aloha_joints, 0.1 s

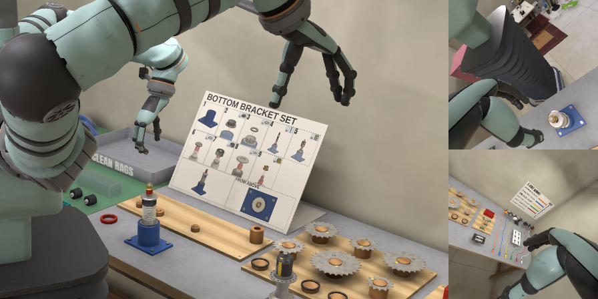R joints 49 130 -22 105 149 -87 38, 331 -430 588, 0 0 -100, 100 0 0, 81, tips 13 -10 103, 18 89 104, 3 90 105. L joints 69 81 -73 109 147 -100 -73, 366 308 265, 19 15 -97, 77 59 24, 44, tips 12 -11 104, 20 -68 105, 6 -68 105. Torso joints 374. Base. Camera -165 -1240 858, 40 85 -35, 91 -41 5
[1.212, 1.415, -1.272, 1.896, 2.557, -1.752, -1.269, 0.55, 0.012, -0.011, 0.104, 0.020, -0.068, 0.105, 0.006, -0.068, 0.105, 0.860, 2.272, -0.381, 1.832, 2.604, -1.518, 0.664, 1.00, 0.013, -0.010, 0.103, 0.018, 0.089, 0.104, 0.003, 0.090, 0.105, 0.374, 0.000, 0.000, 0.000]

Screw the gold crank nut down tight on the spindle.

done
